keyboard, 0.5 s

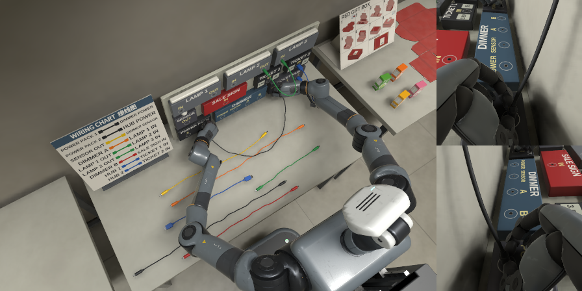R 285 1233 891, -44 63 64, -89 -22 -40, 0, tips 15 34 109, 25 54 108, 6 45 63, -14 43 56. L -63 1234 676, -37 64 67, -76 21 -62, 0, tips 15 -34 108, 25 -55 110, 6 -45 63, -14 -43 57. Base. Camera 1279, 0 90 43, 100 0 0

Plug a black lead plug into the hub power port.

R> d2 s4 L> r1 w2 B 0 0 0.1
